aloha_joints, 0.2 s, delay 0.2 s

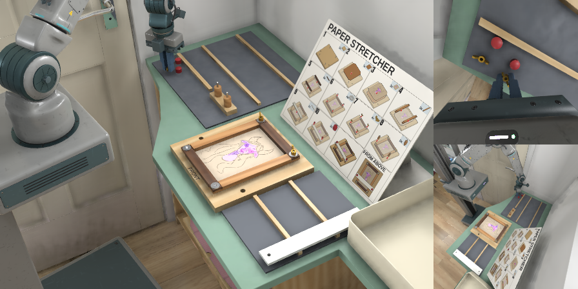R joints -18 50 9 101 -15 30 13, 530 215 34, 0 0 -100, 40 -91 0, 11. Torso joints 578. Base. Camera -226 -1227 1065, 41 65 -64, 81 -58 -7
[-0.312, 0.874, 0.157, 1.770, -0.256, 0.515, 0.221, 0.10, 0.578, 0.000, 0.000, 0.000]

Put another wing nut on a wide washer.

[-0.224, 0.715, 0.135, 1.966, -0.203, 0.480, 0.252, 0.00, 0.578, 0.000, 0.000, 0.000]
